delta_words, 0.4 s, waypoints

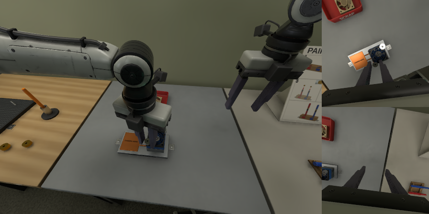R 265 281 279, 0 100 0, 99 0 -11, 74. L -43 354 191, 0 100 0, 93 0 -38, 29. Base. Head -4 46. Camera 429, 0 72 70, 100 0 0

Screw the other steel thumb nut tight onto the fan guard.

R right 0 L right 0 ccw 51 B500500500
